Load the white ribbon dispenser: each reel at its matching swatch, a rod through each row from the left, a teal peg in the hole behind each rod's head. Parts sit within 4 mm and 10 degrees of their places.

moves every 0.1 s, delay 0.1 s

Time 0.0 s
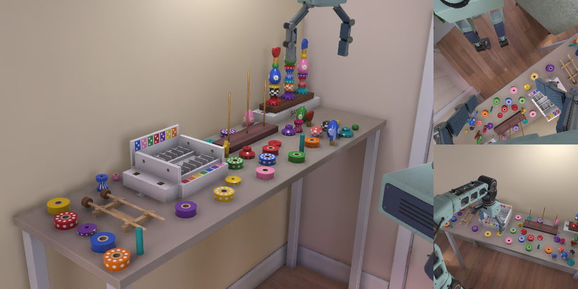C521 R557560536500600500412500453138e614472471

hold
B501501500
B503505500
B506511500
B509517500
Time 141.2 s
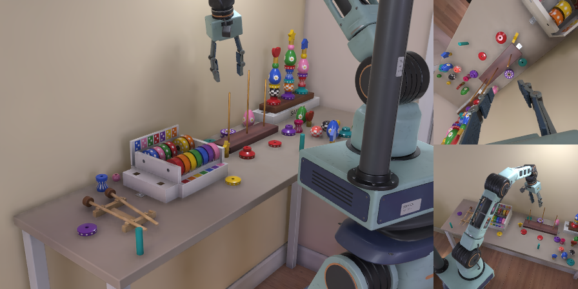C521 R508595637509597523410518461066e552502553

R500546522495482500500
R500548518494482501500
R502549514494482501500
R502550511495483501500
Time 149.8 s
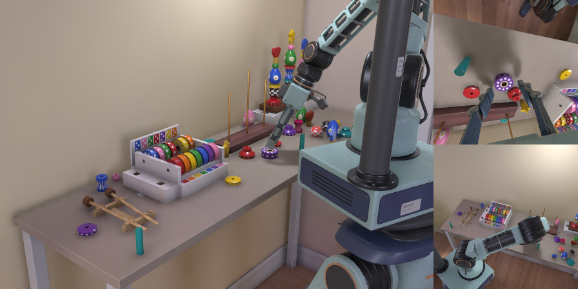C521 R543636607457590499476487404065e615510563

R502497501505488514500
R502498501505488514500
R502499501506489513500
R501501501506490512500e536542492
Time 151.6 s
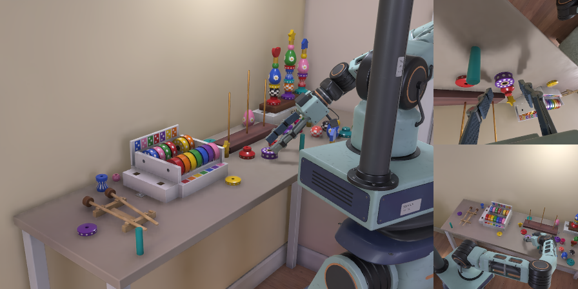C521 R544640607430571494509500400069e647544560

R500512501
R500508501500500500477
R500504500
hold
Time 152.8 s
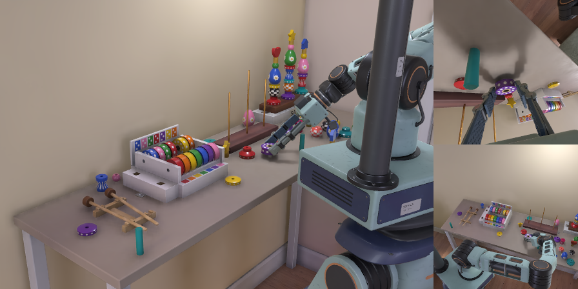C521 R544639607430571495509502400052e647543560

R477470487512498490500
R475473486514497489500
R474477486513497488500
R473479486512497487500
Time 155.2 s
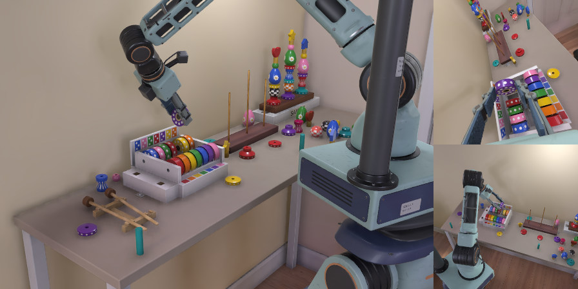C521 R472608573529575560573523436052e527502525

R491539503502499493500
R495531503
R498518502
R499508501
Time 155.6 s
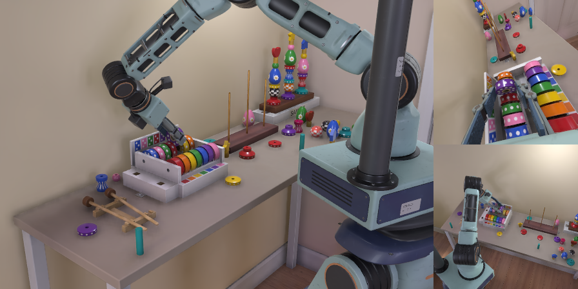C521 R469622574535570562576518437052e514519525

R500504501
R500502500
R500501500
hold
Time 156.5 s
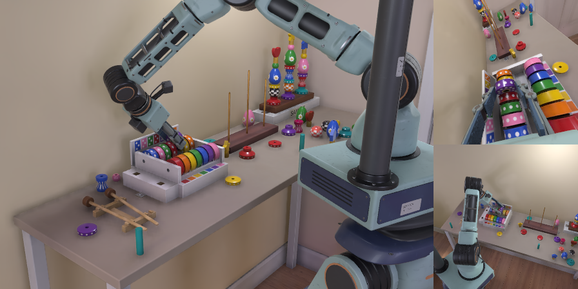C521 R468626575535570562576518437052e512521526

R498514502
R499513501
R499507501499500500510
R499504500499500500506
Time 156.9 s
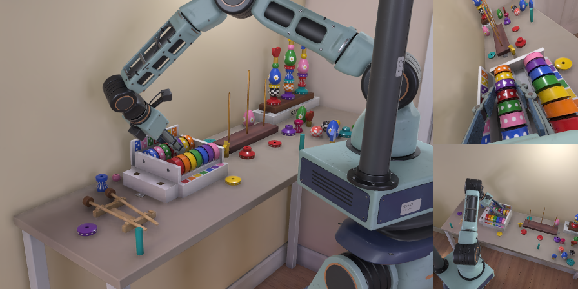C521 R468630575535570562576518437055e511525526

hold
R500500500
R500498499
R501493499
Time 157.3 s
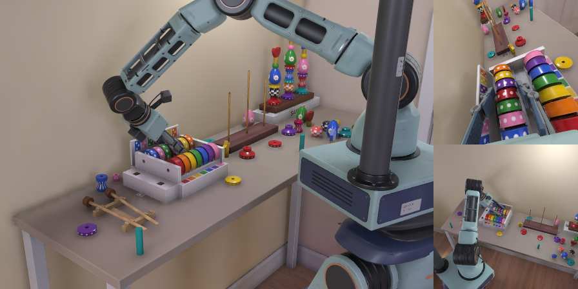C521 R468631575535570562576517437058e511526526

R502486498
R501479496500501501500
R499475493500502503500
R495481489499506506500
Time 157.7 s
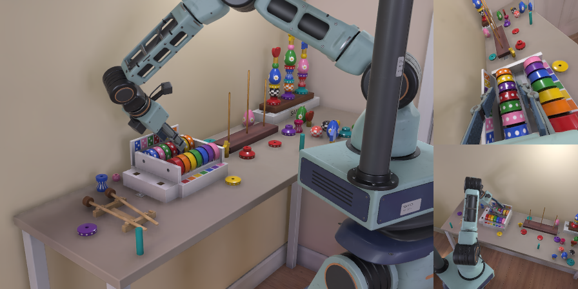C521 R468622573534571561575519436058e514519525

R490489487499510509500
R487495486498512512500
R486497485498513513500
R486499485498513512500
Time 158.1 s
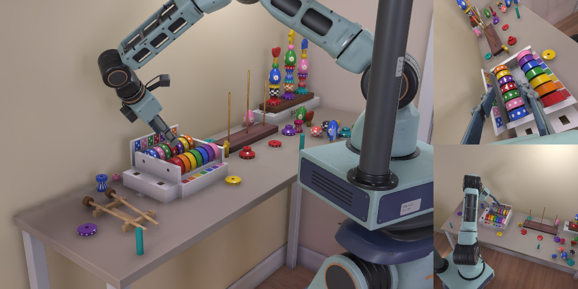C521 R463619567531578553558528424058e515516524

R485500485498513511484
R486500486498514511500
R487501486497515511500
R486501486497515511500
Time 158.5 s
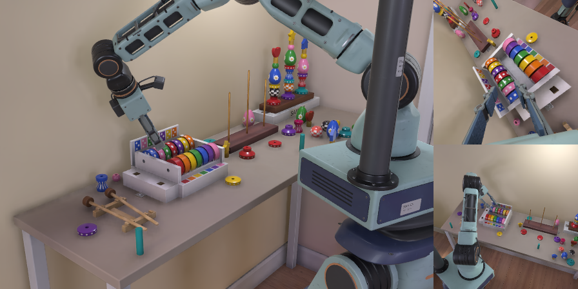C521 R457619561528585544536533413042e514517524

R486501486497514511500
R486501485497514510500
R486501486497515509500
R486502486496515509500
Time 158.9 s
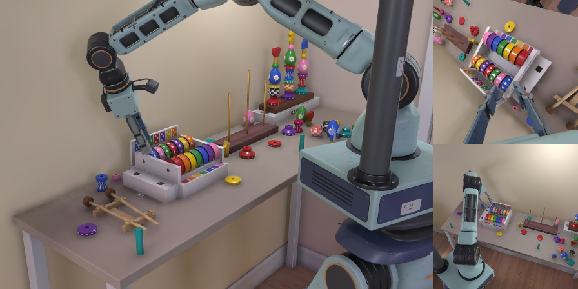C521 R452619555524590535513533407042e514518524

R486502486496516509500e500504505
R486502487496516509500
R486503486496515508500
R486503486496516507500
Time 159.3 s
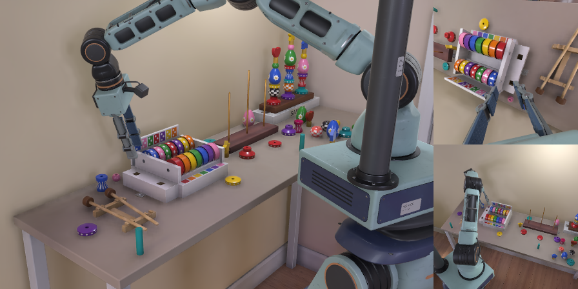C521 R445620548519596523483526405042e513520525

R486503486495516507500
R487505486495516507500
R488506487495516506500
R487507487495516505500
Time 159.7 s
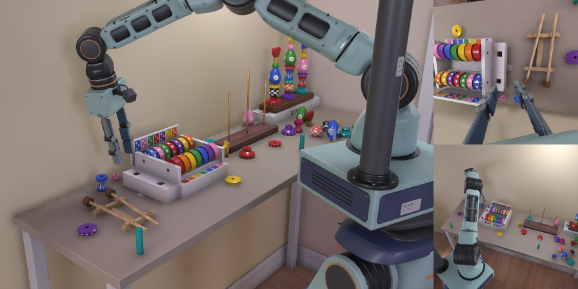C521 R440622542514598513461518410042e512522526

R487508487495517505500
R487509487494517505500
R489511489494516505500
R491513492495514504500
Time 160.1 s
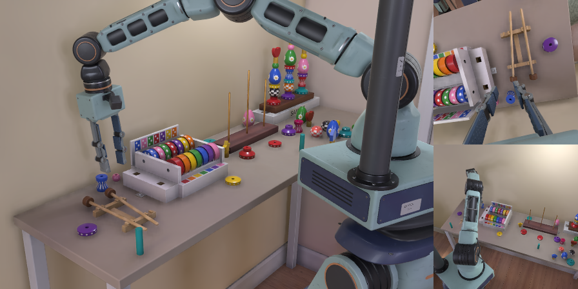C521 R434626536508600500435505424042e510527527

R494515493495512503500
R496514495496509502500
R498510498
R499507500500501500500
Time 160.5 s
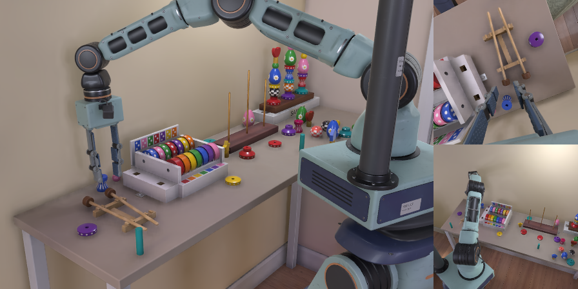C521 R432631534506600494426500433042e510529528

R499504500500501500500
hold
hold
hold
hold
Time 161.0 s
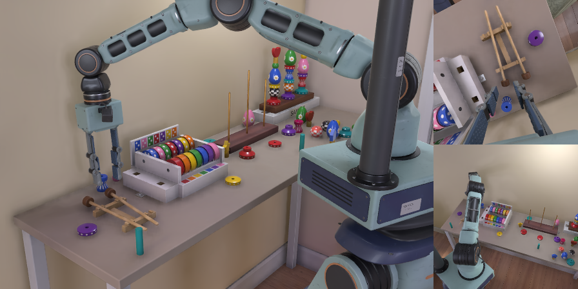C521 R432633534506600494425500434042e509531528

hold
R500506501
R500513501
R500517500
R500518500
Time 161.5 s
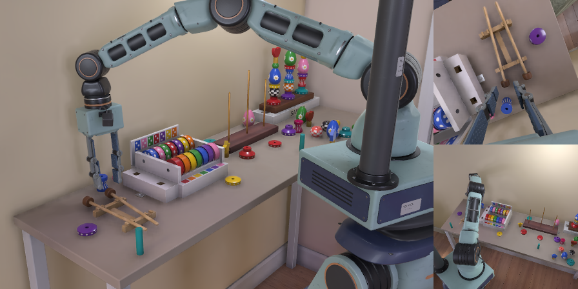C521 R432636534506600494425500434042e508532528

R500514500
R500508500
R501504500
hold
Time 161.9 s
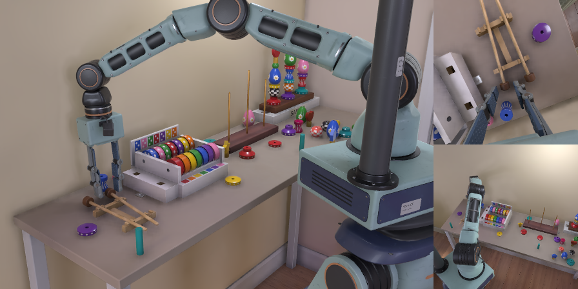C521 R432642534506600494425500434042e507536529

R500500500
R499500500500500501471
R500500500
hold
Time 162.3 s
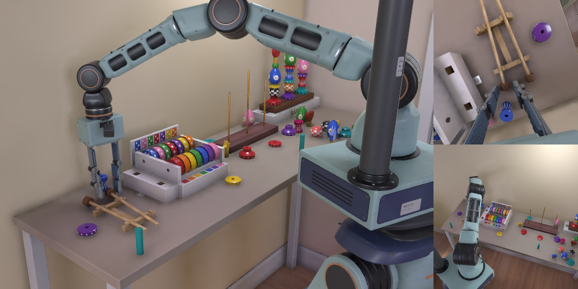C521 R432642534505600494425499434035e507536529

R500500500
hold
hold
hold
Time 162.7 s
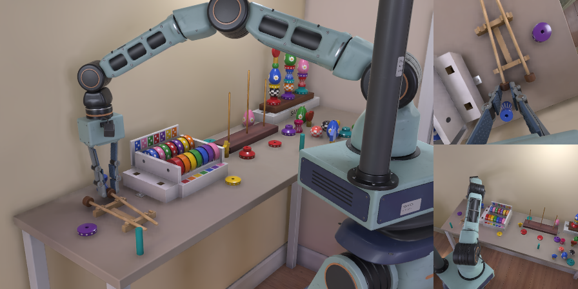C521 R432642534505600494425499434023e508535529

hold
R500494500
R500487499500499499500
R500485497500495500500
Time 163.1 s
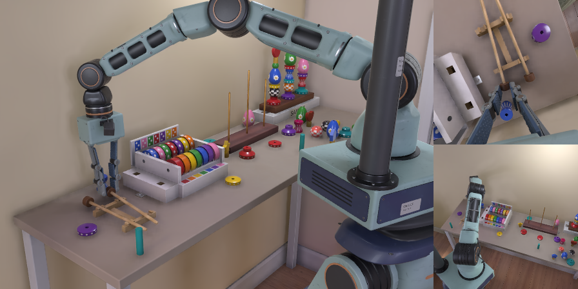C521 R432640534505600494425499434023e508535529

R499487493500491500500
R499489491500487500500
R498492488500484501500
R499493487500483501500
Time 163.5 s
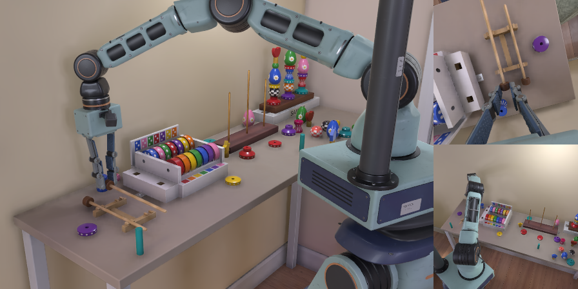C521 R431634530505600495440499420023e509531527

R499493487501482501500
R498494486500482501500
R498495486500482500500
R499495488500483500500e500499499
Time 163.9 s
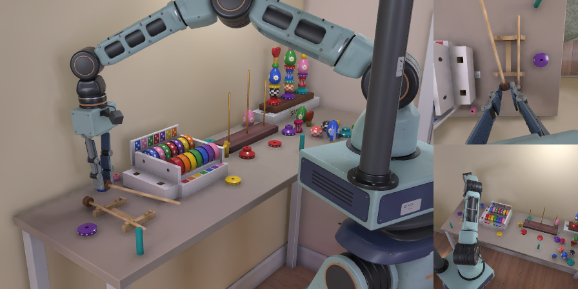C521 R431632524505600497464499407023e509529525

R499495487500483500500
R499495487500482500500
R499496486501482500500
R499496486501482500500
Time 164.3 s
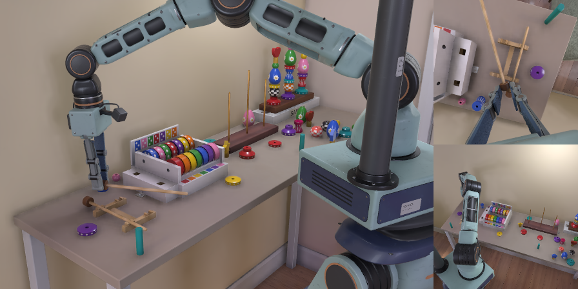C521 R430630518505600499490500401023e508528523

R499495486500482500500
R499495486500482500500
R500496486500483500500
R500496486500483500500
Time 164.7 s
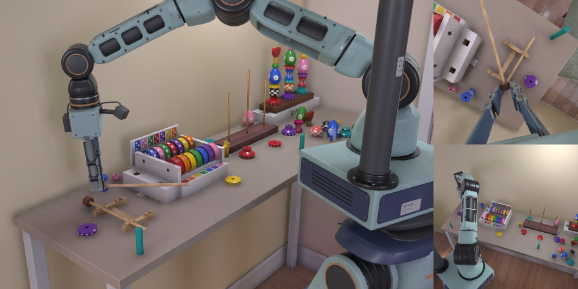C521 R430628513505600501514500401023e508527521

R500496487500482500500
R500496486500482500500
R500497485500482499500
R500498486501482499500
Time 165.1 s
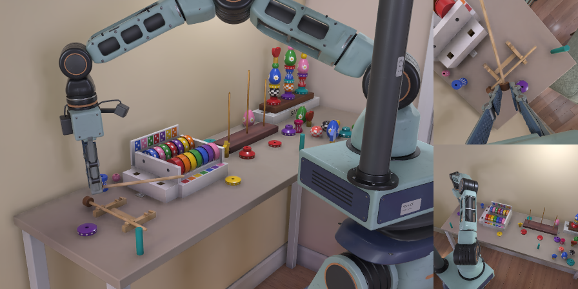C521 R430626507505600503540500408023e508525519

R501499486501483499500
R502500486500483499500
R503503487500482499500
R504507491500484499500
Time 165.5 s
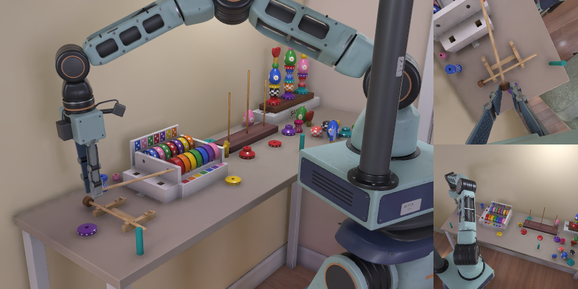C521 R431626500505600505566500425023e507525516

R504508496500487499500
R504508499500491500500
R503507501500495500500
R502504501
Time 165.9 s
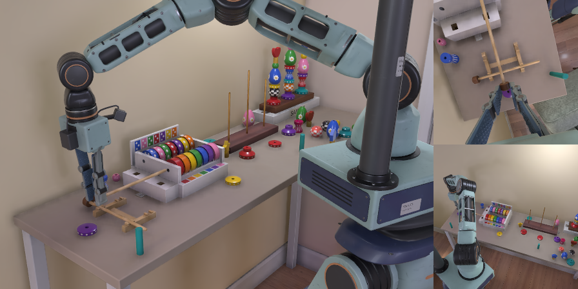C521 R433629499505600506576500435023e507525517

R501502501
R501501501500500500500
hold
R500500500
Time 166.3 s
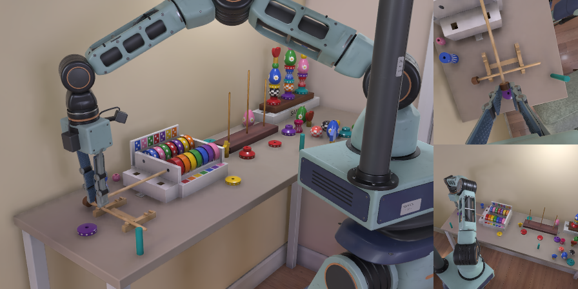C521 R433630499505600506577500436023e508525517

hold
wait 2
R502500501500499500500
R503500503
R504499504
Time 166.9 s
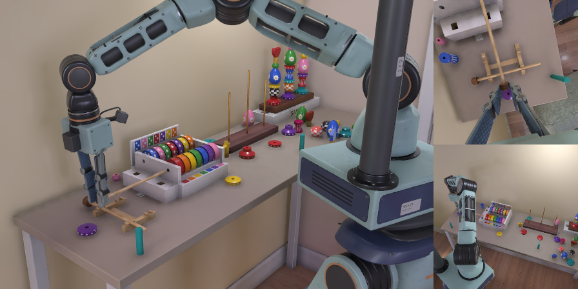C521 R434630499505600506577500437023e508525517

R504499505e503499507
R504500505
R504501505
R503500504
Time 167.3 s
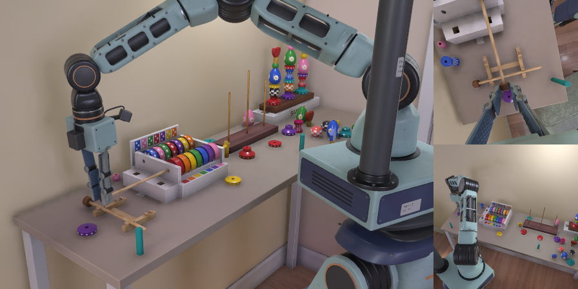C521 R436630502505600506577500437023e509524520

hold
R501500501
hold
hold
R503500503
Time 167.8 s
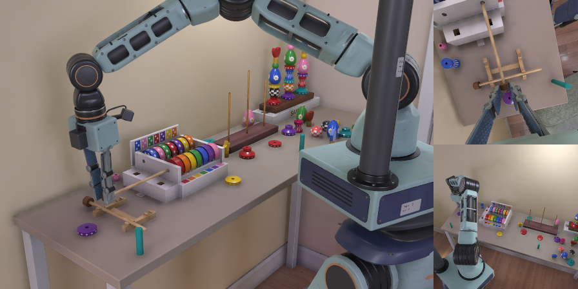C521 R436630502505600506577500437023e510523521

R506500508
R512499515
R517499520
R521500524
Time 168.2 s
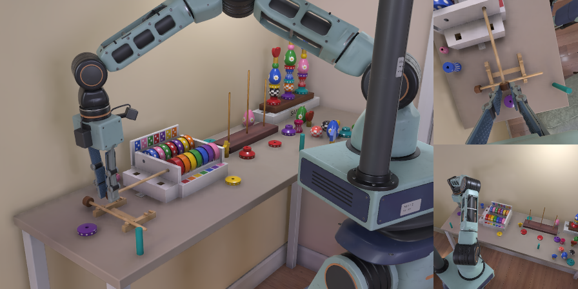C521 R440630507505600506577500437023e513520525

R522500525
R522500526
R522500526
R522500526
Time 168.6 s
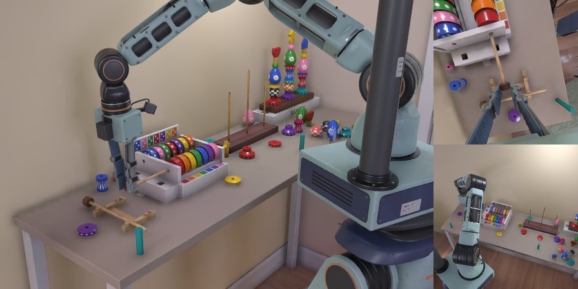C521 R448630517504600506577500437023e519515530

R522500525
R521500524
R519500522
R513500515
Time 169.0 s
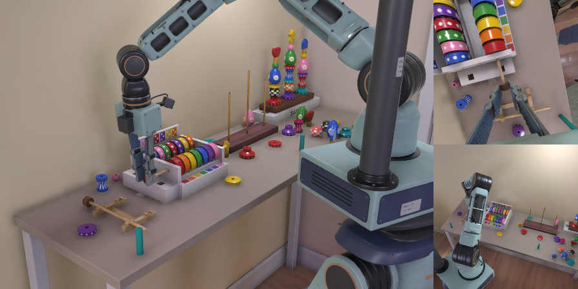C521 R458630528504600506577500437023e526510536

R507500508
R504500504
R502500502
hold
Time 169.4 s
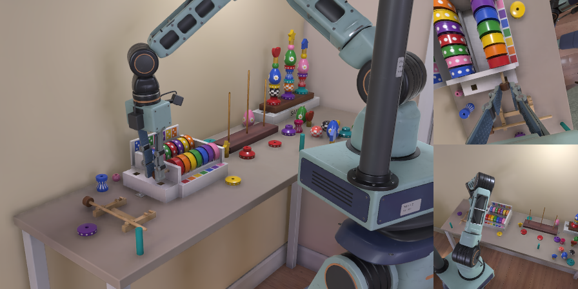C521 R462630533505600506577500437023e529509538

hold
hold
R500500500
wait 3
R502500501
R503500503
R503500504
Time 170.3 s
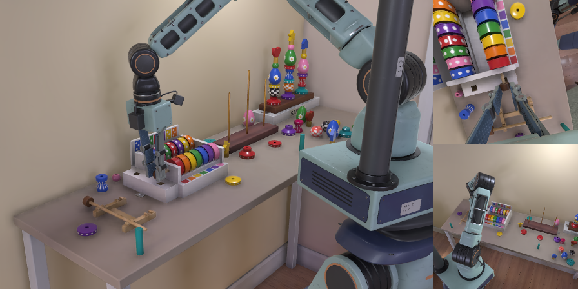C521 R462630533505600506577500437023e529508539

R503500504
R504500504
R504500504
R504500504
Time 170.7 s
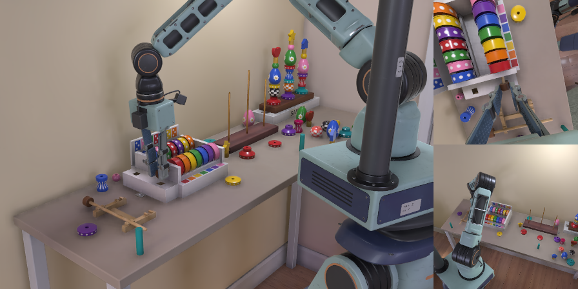C521 R463630535505600506577500437023e530508539

R504500504
R504500505e504500506
R504500505
R504500504
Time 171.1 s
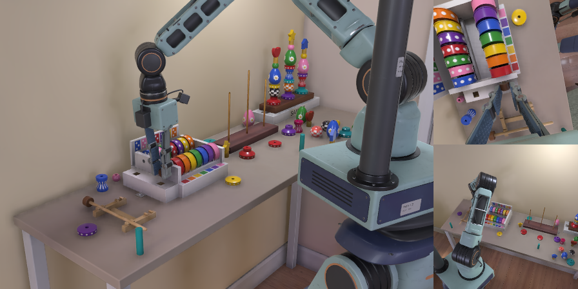C521 R465630537505600506577500437023e532507541

R503499503
R502499503
hold
hold
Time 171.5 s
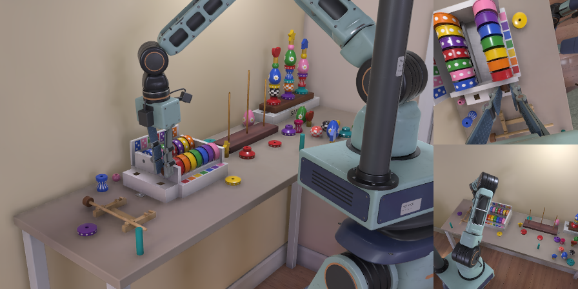C521 R466630539505600506577500437023e533507542

R500500501500500500510
R500499500500500500508
R499493498
R498485497
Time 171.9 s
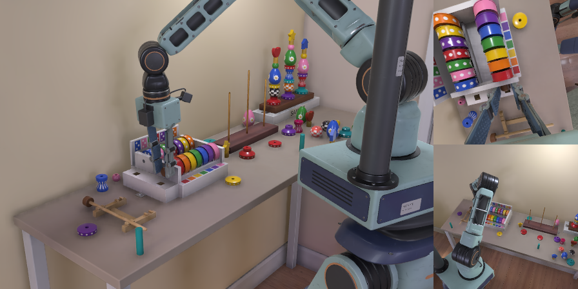C521 R466630539505600506577500437031e533506542

R496479497500501500500
R493478497500504500500
R489484496500509501500
R485493493500514501500
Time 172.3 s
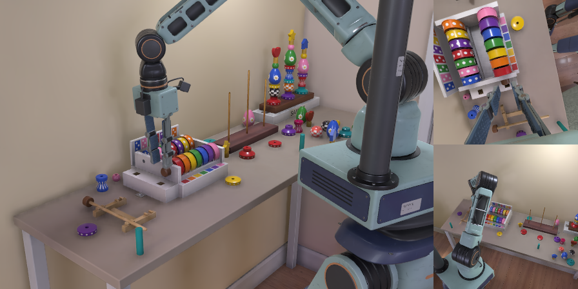C521 R465622538504600506576500435031e535504540

R482499494500517501500
R481501493500518502500
R481502494500518502500
R481502494500518502511
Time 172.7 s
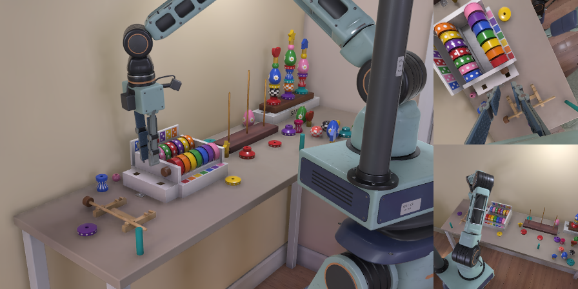C521 R457620535504600505558502418031e530505537

R481504494500518502500
R482504494500519501500
R482504494500519501500
R482504494500518502500
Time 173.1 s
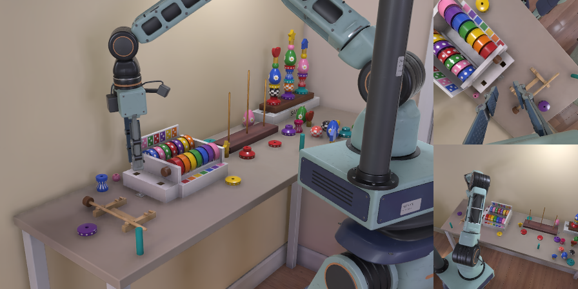C521 R449621532503600503532502405042e524510533

R482504494501518502500
R482504493500518502500
R481504493500518502500
R481504494500518501500
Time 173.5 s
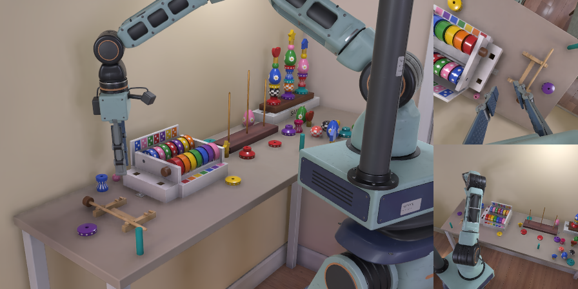C521 R440623528502600503501503400042e517515528

R482504494500518501500
R482505494499518502500
R482505494499519502500
R483506495500518501500
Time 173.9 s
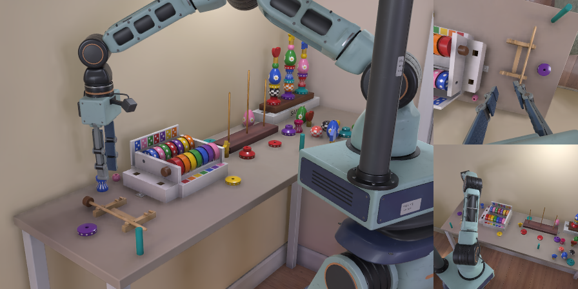C521 R433625526501600501476502403042e513520525

R482506494500518501500
R483507495500518501500
R485508495499517501500
R487509495499514501500
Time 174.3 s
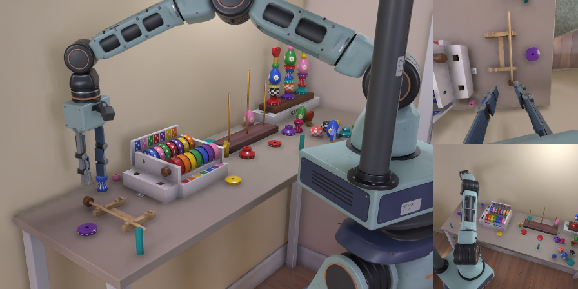C521 R425628523501600500447501415042e506530520

R491509497500509501500
R495509498500505501500
R497506500
R498503500500501500500
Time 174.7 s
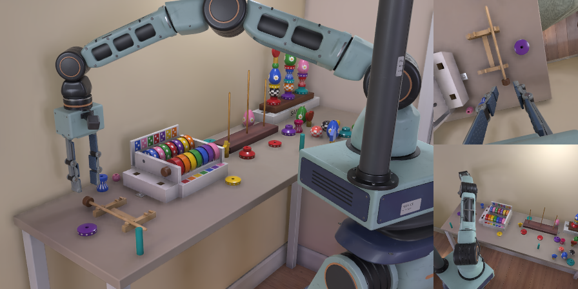C521 R421632522500600500437500422042e505533518

R499501500
hold
hold
hold
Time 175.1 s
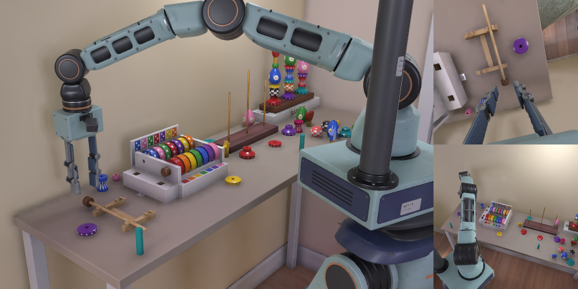C521 R421633522500600500436500423042e504534518

hold
R500506500
R500513500
R500517500
R500517500
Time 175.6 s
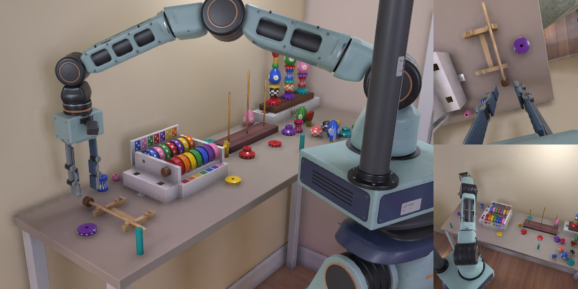C521 R421636522500600500436500423042e503537518

R500513500
R500509500
hold
R500501500
